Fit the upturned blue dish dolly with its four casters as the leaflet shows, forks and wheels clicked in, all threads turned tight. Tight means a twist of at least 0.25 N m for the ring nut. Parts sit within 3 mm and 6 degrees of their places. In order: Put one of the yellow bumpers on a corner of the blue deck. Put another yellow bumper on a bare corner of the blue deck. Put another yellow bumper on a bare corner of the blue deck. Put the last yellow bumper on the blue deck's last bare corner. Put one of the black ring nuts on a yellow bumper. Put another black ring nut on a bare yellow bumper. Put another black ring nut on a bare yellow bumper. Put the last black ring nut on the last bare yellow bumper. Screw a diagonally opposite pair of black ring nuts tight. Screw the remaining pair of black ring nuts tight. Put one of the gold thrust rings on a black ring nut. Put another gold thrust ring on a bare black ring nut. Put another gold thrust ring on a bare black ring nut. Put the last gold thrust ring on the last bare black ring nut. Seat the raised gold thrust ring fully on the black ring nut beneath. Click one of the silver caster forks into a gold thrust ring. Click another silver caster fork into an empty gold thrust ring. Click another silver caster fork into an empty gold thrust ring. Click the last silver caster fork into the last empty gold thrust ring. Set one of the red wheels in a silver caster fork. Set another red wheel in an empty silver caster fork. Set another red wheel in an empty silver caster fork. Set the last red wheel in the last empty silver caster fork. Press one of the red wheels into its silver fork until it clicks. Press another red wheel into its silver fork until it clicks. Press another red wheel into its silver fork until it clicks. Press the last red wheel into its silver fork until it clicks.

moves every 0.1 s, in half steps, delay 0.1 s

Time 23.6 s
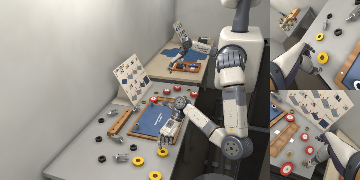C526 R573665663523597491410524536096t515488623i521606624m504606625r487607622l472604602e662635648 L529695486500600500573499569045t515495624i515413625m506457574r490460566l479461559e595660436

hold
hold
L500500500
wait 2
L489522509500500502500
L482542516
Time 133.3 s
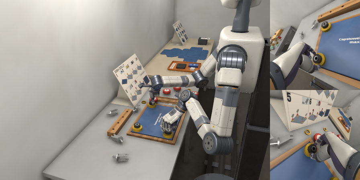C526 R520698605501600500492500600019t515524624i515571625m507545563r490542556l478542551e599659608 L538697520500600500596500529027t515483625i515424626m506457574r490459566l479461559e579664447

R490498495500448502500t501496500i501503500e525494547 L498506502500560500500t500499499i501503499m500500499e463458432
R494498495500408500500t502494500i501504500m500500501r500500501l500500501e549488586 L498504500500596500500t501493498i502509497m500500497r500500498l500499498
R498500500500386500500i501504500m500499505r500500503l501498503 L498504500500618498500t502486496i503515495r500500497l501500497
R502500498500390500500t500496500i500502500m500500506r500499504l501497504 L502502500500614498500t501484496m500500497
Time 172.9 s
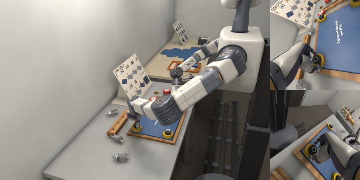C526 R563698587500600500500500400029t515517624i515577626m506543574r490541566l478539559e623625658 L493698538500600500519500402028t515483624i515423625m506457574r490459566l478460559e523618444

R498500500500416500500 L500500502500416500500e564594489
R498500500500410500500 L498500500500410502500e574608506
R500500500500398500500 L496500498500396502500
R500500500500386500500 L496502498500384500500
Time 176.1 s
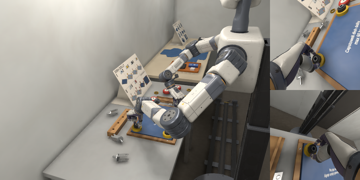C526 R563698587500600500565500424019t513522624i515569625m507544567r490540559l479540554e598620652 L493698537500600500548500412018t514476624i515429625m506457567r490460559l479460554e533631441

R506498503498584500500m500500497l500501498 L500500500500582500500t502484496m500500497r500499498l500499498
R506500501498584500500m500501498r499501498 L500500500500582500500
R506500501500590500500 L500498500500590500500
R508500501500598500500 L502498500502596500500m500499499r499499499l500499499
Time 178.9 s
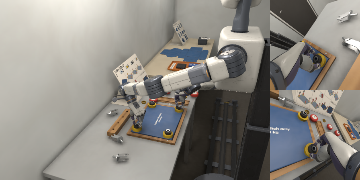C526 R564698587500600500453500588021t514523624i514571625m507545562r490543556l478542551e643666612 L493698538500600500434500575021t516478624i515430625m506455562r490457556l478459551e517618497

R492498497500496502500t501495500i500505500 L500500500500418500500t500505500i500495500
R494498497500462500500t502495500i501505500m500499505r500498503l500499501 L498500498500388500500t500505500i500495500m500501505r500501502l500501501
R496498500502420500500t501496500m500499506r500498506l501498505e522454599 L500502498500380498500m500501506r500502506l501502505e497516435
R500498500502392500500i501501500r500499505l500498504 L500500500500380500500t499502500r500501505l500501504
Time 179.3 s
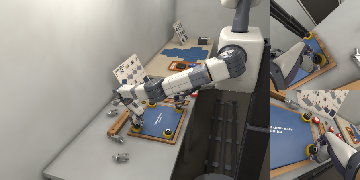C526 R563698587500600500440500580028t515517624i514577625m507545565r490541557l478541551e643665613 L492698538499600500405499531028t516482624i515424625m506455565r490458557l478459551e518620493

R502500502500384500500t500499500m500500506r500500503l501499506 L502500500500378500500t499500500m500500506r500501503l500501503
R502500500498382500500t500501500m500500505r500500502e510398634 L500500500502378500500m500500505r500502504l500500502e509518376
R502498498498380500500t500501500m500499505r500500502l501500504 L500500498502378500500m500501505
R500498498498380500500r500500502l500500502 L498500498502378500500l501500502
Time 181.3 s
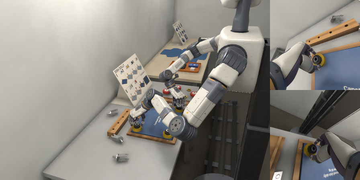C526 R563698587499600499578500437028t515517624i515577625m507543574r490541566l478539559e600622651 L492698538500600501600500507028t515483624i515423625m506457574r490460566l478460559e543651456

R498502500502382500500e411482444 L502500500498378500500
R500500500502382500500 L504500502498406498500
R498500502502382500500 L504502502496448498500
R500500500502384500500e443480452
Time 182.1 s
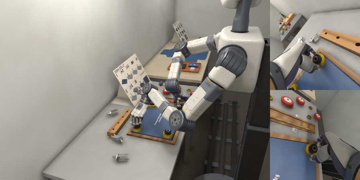C526 R563698587499600500556500583028t515517624i515577625m507543574r490541566l478539559e572614632 L493698538499600500569500572028t515483624i515423625m506457574r490460566l478460559e547657481

R500500500500454500500
hold
R500500500500498500500
hold
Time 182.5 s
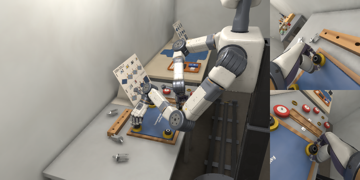C526 R563698587500600500538500593028t515517624i515577625m507543574r490541566l478539559e571613631 L493698538500600500569500572028t515483624i515423625m506457574r490460566l478460559e547657482

R500500500500502500500t500507500i500493500 Lt500493500i500507500
R500502500500506500500t500512500i500488500 L500500500500504500500t500488500i500512500
R500504498500520500500i500488500e494494495 L498500500500518500500i500512500
R498502498500556500500t500505498i501492498m500500499r500500499l500500499e496490500 L498500500500556500500t501497499i501504499m500500499
R498502498500594500500t502518494i503479493m500500497r500500497l500500498 L498502498500592500500t501485495i503517495m500500497r500500498l501500498
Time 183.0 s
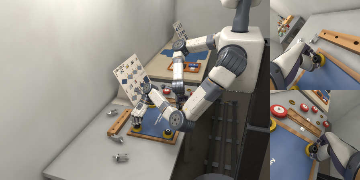C526 R563698587499600500545500589019t515524625i515573626m507543574r490541566l478539559e571612631 L493698538500600500574500567019t515476625i514428626m506457574r490460566l478460559e547657480

R498502496500618500500t504531488i505467487l501500497 L500502498500616500500t503471490i505530489r500500497e481470375
R500500496500624500500i505466487m500500497r500500497e542524541 L500500500502622498500t503466487i505532487m500500497l501500497
R500500496498624500500t504532488i505463486m500500497r500500497l501501498 L500500500502622498500t503464486i505534486m500500497r500500497
R498500496498624502500m500500497l501500498 L500500500502620498500t504464486m500500497r500500497l501500498
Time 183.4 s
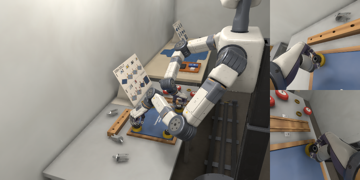C526 R563698587500600501594500535017t516526623i514572625m507543570r490541563l479540557e575615635 L492698538500600500600500499017t515476624i515430625m506457571r490460563l479460557e544652460

R498500496498624502500t502532488m500500497r500500497l500500498 L502498500502620500500m500500497l500500498e467426414
R498500498500622500500m500500497l500500498 L502500502502618500500m500500497r500500497l500500498
R498500498498610500500t503533487i502465485m500500497r500500497l500500498 L502500502502608498500e446408458
R498500496498598502500 L502500502502596498500t509465487m500500497r500499497l500499498e433398483
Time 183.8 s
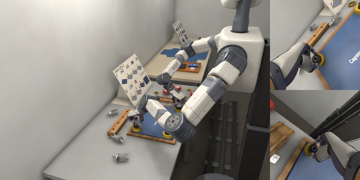C526 R563698587501600502591500458017t515525624i519571626m507543567r490540560l479540554e587618646 L493698538500600499570500429016t511475624i519430625m506457567r490460560l479460554e537639443

R498500496500588502500m500501497r500501498l500501498 L500500500502586498500e434400501
R498500496500582502500 L500498500502578498500t511465486m500500497r500499498l500499498
R498498496498578502500 L500500500500574498500
R498498496498578502500t505534487i501466486m500501499r499501499l500501499 L502500500500574498500
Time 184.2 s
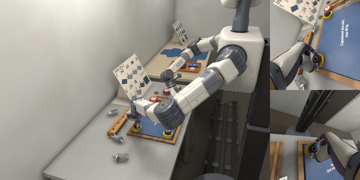C526 R563698587501600501548501412018t515525624i519570625m507544563r490541557l478541552e604619655 L492698537500600500517500401017t514475624i519431625m506457564r490459557l478459552e525621443

R498500496500584502500 L502500500500584498500t509464486m500498499r500499499l500499499
R498500496500592500500 L502498500502592498500
R498500496500596502500t506534486r500501499 L504498500502596498500
R498500496500600502500 L504498500502598500500r499499499
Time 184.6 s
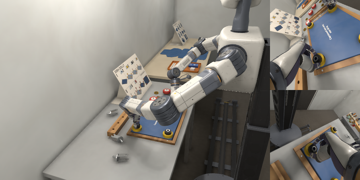C526 R563698587502600502492502400018t515524624i519570625m507545563r490542556l478542551e617618660 L492698538501600500461500408018t516476624i519430625m506455563r490458557l478458551e522623453

R499500494500600502500e582520507 L504498500500598500500e474500592
R499500494498596502500t506536486e593550492 L504498500500596500500
R498500496498594502500e599570476 L504498498498592498500
R500500496500596502500t507537486i501470487 L504498498498594500500
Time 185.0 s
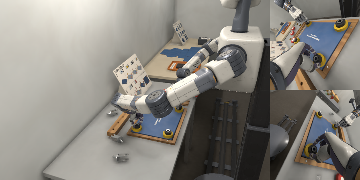C526 R563699587502600500435502424019t515522624i519568625m507545563r490543556l478542551e633625659 L492698538500600500415501448018t517476624i519431625m506455563r490458556l478458551e518623470

R500500496502600502500 L502498498498598500500
R498498496502606502500 L502500498500604500500e493478604
R498498498502614504500t506538485i505471488 L502498496498612500500t507463485r500499500
R498498498500616504500 L500498496498616502500
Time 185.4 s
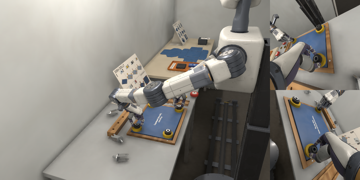C526 R563699587502600500404502471019t517522624i515568625m507545563r490543556l478542551e643634653 L492698538501600501400501502018t518476624i519431625m506455563r490458556l478458551e517621485

R498498498500598504500 L500498496498620502500e503480565
R498498498502574502500 L498498496498614500500
R498498496502556502500 L496498496498578500500t503464485
R496498496502552500500 L496498496498536500500
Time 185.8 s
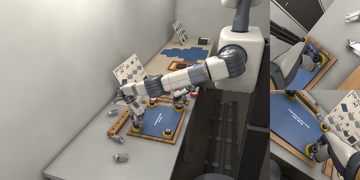C526 R563699587501600499404501529019t517523624i515569625m507545563r490543556l478542551e648650638 L493698538501600500428500570018t521476624i519430625m506455563r490457556l478458551e517617497

R496498496502550500500
R496498496502550500500
R498498498502550502500
R498498498502550502500
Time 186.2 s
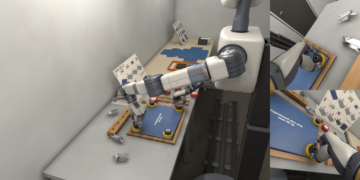C526 R563699587501600499421501561019t514524624i515569625m507545563r490543556l478542551e647660624 L493698538501600500435501576018t520476624i519430625m506455563r490457556l478458551e517617499

R498498498502550500500 Lt502464485
R498498498500548500500e480528444
R498498498500532500500
Rt512536486i504468487
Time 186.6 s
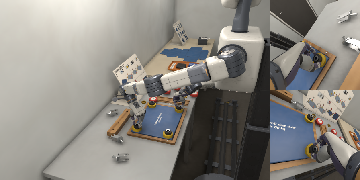C526 R563699587500600499440501580018t511524623i516569625m507545563r490543556l478542551e646664616 L493698538501600499435501576018t519476624i519430625m506455563r490457556l478458551e517617499

hold
Rt514536486
hold
Rt507519495i499482494 Lt501481495i500518495
R494496495502502502500t499500500i499500500 L496498496502498502500t500501500i500501500
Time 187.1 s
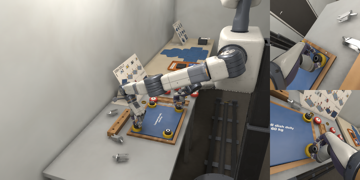C526 R563699587500600500442501582018t512524624i519569625m507545563r490543556l478542551e645665614 L493698538501600499435501576018t519476624i519430625m506455563r490457556l478458551e517617499

Rt500498500i500502500 L495498493t500502500i500498500
Rt501496500i501504500 Lt501504500i501496500
R496498498500478500500t503493500i500507500m500499503r500499502l500499501 L496500498500478502500t500507500i500493500m500501503r500501502l500501501
R498500500500438498500t504493500i498507500m500499507r500497503l500500503 L500502502500440502500t498507500i498492500m500501506r500500504l501502505
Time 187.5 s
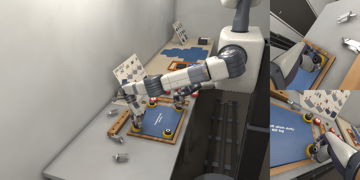C526 R562698586499600500440500580025t511520624i519573625m507545563r490542556l478542551e644665615 L492698537500600500432500573025t519481624i519426625m506455563r490457556l478458551e517617497

R500500502502404498500t503496500i497503500m500498507r500498506l500499504e522438617 L502502502500406500500t497504500i497498500r500501504l500501503e499512472
R502500502500390500500t502500501i497500500m500499507r500499504 L500500500500392500500t497500500m500500506r500503504l501501505
R502500500500384500500m500500505r500500503l501498505 L498500498502388500500m500500505r500502504l501501504
R500500498498386500500r500500502l501498503e493396620 L500500498502390500500i499500500m500501505l501501504
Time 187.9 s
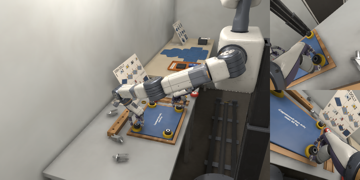C526 R562698587500600501403500525029t514516624i516577625m507543572r490540562l478540556e648652637 L492698538499600499401499517029t516484624i516424625m506456571r490460562l478460557e517619490

R500498498498384500500r500500502l501499503 L500500498502390500500r500500502
R500498500498386500500m500500501r500500502l500500502 L500500500502390500500r500500502e505508390
R500498502498408502500r500500502 L500500500502390500500m500500501r500500502l500500501
R498498504498450502500r500500502 L500500500502390500500
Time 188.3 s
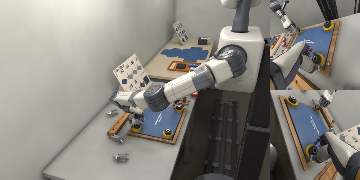C526 R562698586500600501410500456030t516515625i515576625m507543574r490540564l478539559e642633654 L492698537499600499415499447029t515484624i515423625m506457574r490460565l479461559e517622470

R500498502r500500502 L500498500504388500500r500500501e524500386
Rt500502499 L500500498504388500500
L502498498502396502500
Rt500502499 L502500500502410500500
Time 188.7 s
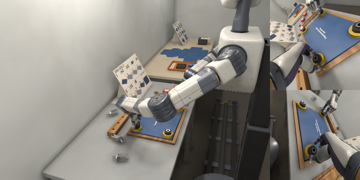C526 R562698587500600501414500449029t515516624i515576625m507543574r490540566l478539560e641631655 L492698537500600499463499407029t515484624i515423625m506457574r490460566l478461560e520621455

L502498502502422502500
Rt500502500 L502502500502426500500
L504500502502428500500e523518470
Rt500502500 L504500502502428500500e543556474
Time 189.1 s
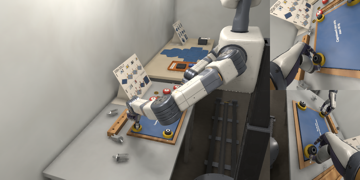C526 R562698587500600500414500449029t515516624i515576625m507543574r490540566l478539560e641631655 L492698537499600499515499401029t515484624i515423625m506457574r490460566l478461560e523618445

L500500500502440500500
L496498498500464500500e527538493
hold
L498502502500498500500
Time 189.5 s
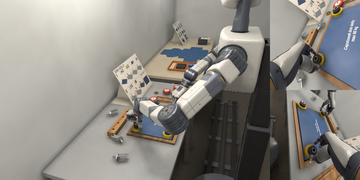C526 R563698587500600500414500449029t515516624i515576625m507543574r490540566l478539560e641631655 L492698537500600500546500411029t515484624i515423625m506457574r490460566l478461560e530627441

Rt501502501
L500500500
Rt500501500i499494500 Lt500494500i500506500
R506502501500504500500t500500499i500488500 L502500500500504500500t500488500i500512500
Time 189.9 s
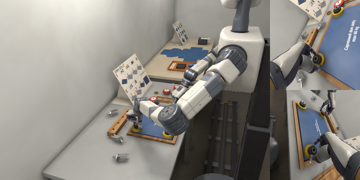C526 R563698587500600500414500449028t515516625i515576625m507543574r490540566l478539560e641631655 L492698537500600500546500411028t515483624i515424625m506457574r490460566l478461560e530628441

R512504503500508500500t500503499i500496500 L502502502500512500500t500488500i500512500
R512504503500520500500t501512498i501495498m500500499r500500499l501500499 L504502500498534500500t500497499i501504499e479470506
R506502503500528500500t502527495i503482494m500500497r500500497l501500497 L504502498498558500500t501484495i503516495m500500498r500499498l501500498
R502500500500534500500t503536489i505468488 L500502498498572500500t503471490i505529489m500500497r500500497
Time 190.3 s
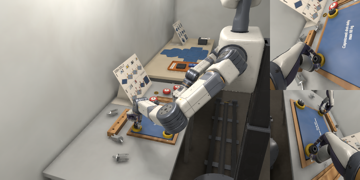C526 R564698587500600500409500459020t515523624i515571625m507543573r490540565l479539559e644633654 L493698537499600499528499404020t515477624i515427626m506457574r490460565l479461559e527623442

R500500502500536500500t504535488i505466487m500500497r500500497 L500502500500576500500t504467488i506536486l501500497
R500500500500538500500i503466486m500500497r500500497l500500498 L502500500500578500500t504466488i506536486m500500497r500500497
R500500498500540500500i500466486m500500497l501500498 L502500500502586500500t503466487m500500497r500500497l501500497
R500500504502544500500t509533488m500500497r500500497l501501498 L502500500500596498500m500500497
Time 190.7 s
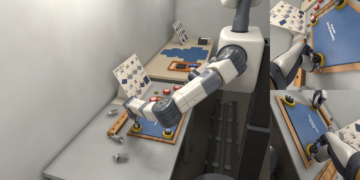C526 R564698586500600500402500482017t510525624i516570625m507544569r490540561l479539556e647639649 L493698537499600500477499403018t515476624i514429625m506457570r490460562l479461556e524623449

R499500508502548500500t510533487i504467487m500500497r500500497l500501498 L502500502500602500500m500500497r500500497l500500498
R499500508502550500500e506542462 L502500502500604500500m500500497l500500498
R501500508502544500500t512533487m500500497r500501497l500500498 L502498502500586500500
R501500510502532500500 L502498502500554500500m500500497r500499498l500499498
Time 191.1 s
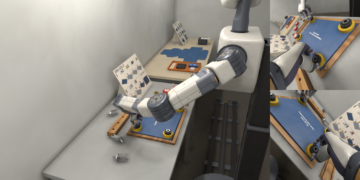C526 R564698586500600500400500508015t509526623i519569625m507544566r490540559l479540554e649645643 L493698537499600501428500431018t514476624i514429625m507456567r490460559l479461554e520625461

R501500510502524498500t514532488m500501498l500501498 L500498500498528500500
R502500500500496500500 L502498500500496500500
Rt515532487m500501498r499501499 Lm500499498r500499499l500499499
hold
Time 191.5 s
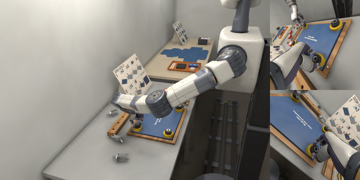C526 R564698586499600499401499513015t510527623i518569625m507545564r490541557l478541552e649647641 L493698537500600500420500440018t514475624i514429625m507456564r490459557l478459552e519625466

Rt516532487r499502499
Lr499499499l500499499
R502500500500502500500
L500498504500504500500
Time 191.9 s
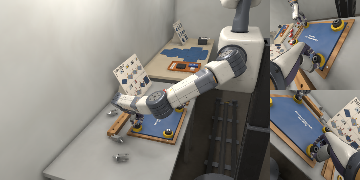C526 R564698586499600499401499513015t513527623i518569625m507545562r490542556l478541551e649647641 L493698537500600501420500440018t514475624i514429625m507455563r490458556l478458551e519625466

L500500504500508500500
hold
R500500502 L502500502500508500500
Rt513532487 L502498502500520500500
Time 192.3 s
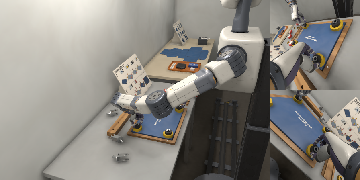C526 R564698586499600499401499513015t514527623i518569625m507545562r490542556l478541551e649647641 L493698538500600500418500443019t515476624i514429625m507455563r490458556l478458551e519625468

L502498502500536500500
L502500502500546500500
L502500502500548500500
Rt514532487 L502500502500548500500
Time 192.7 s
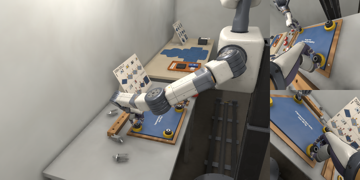C526 R564698586499600499401500513015t515527623i518569625m507545562r490542556l478541551e649647641 L493698538500600501407500463019t517476624i514429625m507455563r490458556l478458551e518624473

L502500500500550500500
L502500500500550500500
L502500500498550500500e495486548
L500500500498550500500
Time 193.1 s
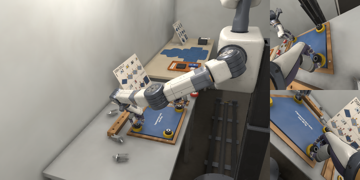C526 R564698586499600499401499513015t517527624i518569625m507545562r490542556l478541551e649647641 L493698538500600501400500494019t519476624i514429625m507455563r490458556l478458551e518623482

L500500498498548500500t497466487r500499500
L500500498500538500500
L500500498500526500500t493466487
L500500500500520500500
